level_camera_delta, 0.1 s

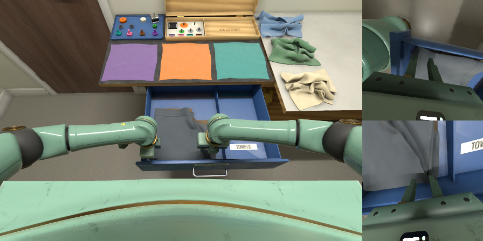R 109 694 222, -7 100 1, 100 7 1, 33. L -123 695 215, -4 100 0, 0 0 100, 26. Base. Head 0 63. Camera 1440, 0 89 46, 100 0 0

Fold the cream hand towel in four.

R504462501500500500500 L498463501500500500500 E500499
